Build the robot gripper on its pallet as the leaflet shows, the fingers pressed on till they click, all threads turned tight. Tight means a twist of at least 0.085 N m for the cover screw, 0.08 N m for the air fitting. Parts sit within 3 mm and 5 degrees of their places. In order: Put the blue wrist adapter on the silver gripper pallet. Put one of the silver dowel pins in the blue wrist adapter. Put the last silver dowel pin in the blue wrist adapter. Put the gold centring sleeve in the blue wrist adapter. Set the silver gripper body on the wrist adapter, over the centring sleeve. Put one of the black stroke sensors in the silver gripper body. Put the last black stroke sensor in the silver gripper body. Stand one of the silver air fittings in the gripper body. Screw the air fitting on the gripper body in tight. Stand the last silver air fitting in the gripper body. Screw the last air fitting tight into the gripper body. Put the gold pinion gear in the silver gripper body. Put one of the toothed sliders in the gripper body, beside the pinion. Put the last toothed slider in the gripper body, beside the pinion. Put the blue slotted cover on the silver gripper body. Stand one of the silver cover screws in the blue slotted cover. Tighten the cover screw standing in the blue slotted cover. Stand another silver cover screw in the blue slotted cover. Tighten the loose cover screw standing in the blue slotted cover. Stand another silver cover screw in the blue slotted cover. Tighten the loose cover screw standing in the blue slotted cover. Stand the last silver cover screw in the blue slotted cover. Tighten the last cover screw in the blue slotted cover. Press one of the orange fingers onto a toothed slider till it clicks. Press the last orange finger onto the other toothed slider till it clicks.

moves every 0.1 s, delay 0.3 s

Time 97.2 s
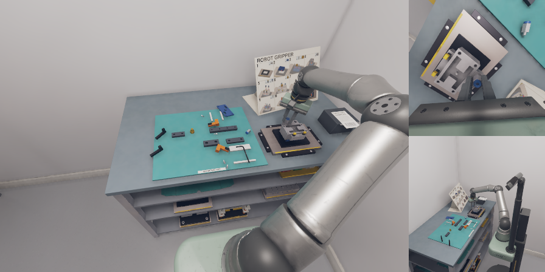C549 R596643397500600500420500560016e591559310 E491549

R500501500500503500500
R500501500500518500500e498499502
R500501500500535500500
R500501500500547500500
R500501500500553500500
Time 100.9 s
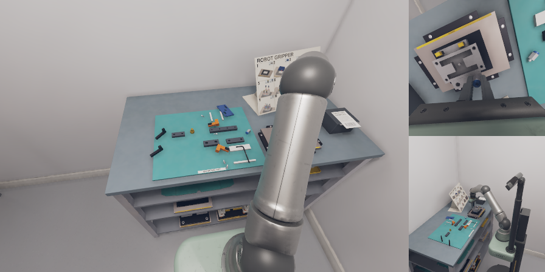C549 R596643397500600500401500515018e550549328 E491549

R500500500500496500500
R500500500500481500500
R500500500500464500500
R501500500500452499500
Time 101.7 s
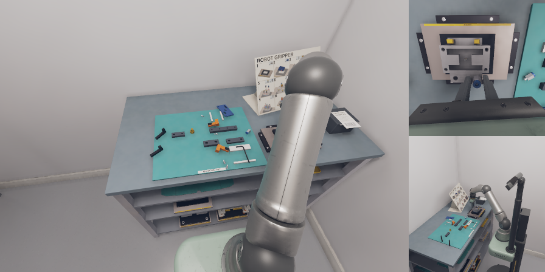C549 R596644397500600500415500447026e554548325 E491549

R500499500500442500500
R500499500500443500500
R500500500500442500500
R500500500500442500500
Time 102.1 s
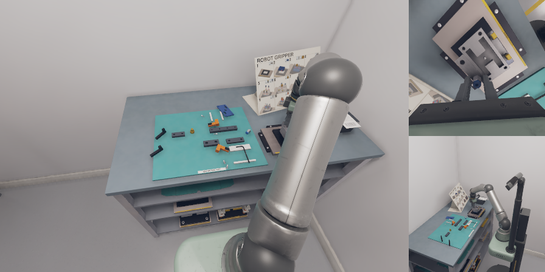C549 R596644397500600500477500403026e561548322 E491549

R500500500499442500500
R500500500499442500500e517504493
R500501500500443500500
R500500500500443500500
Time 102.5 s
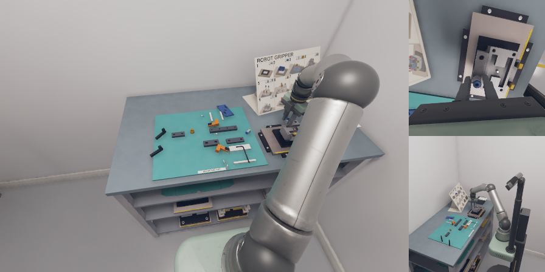C549 R596644397500600500560500420026e566548319 E491549

R500500500500443500500
R500500500500442500500
R500500500500442500500
R500500500500443500500e517507494
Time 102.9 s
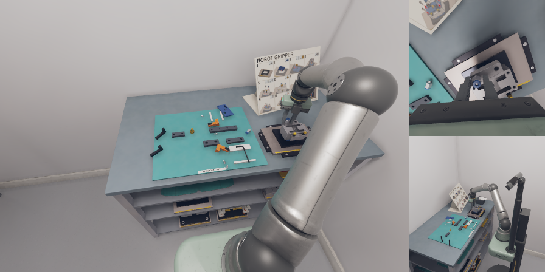C549 R596644397500600500600500507026e573550316 E491549

R500500500500443500500
R501500500500442500500
R500500500500443500500
R500500500500447500500
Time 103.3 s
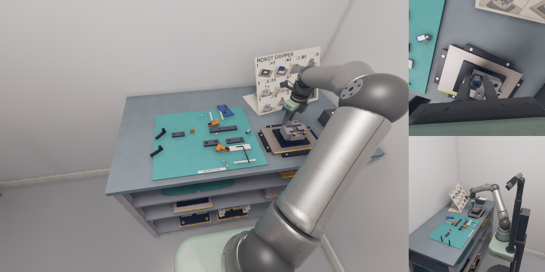C549 R596644397500600500566500575026e580552314 E491549

R500500500500453500500e514508495
R500500500500466500500
R500500500500480500492
R499500500500490500500
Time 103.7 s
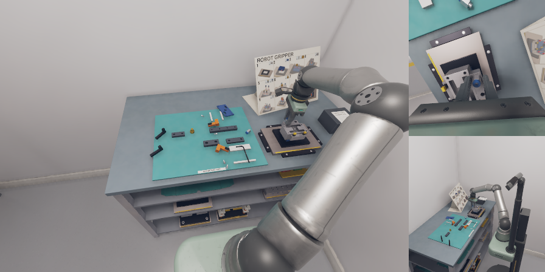C549 R596643397500600500489500599026e586556312 E491549

R500500500500497500492
hold
R500500500500504500500
R500500500500519500500
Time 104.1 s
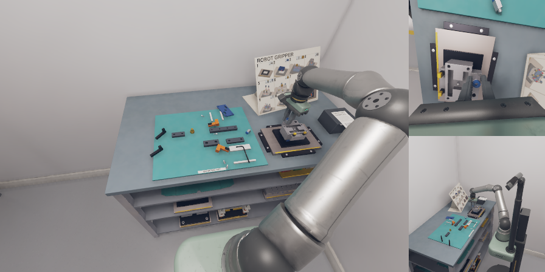C549 R596644397500600500462500592016e588557311 E491549

R500500500500535500493
R500501500500547500500
R500501500500552500500
R500501500500554500500e488494504
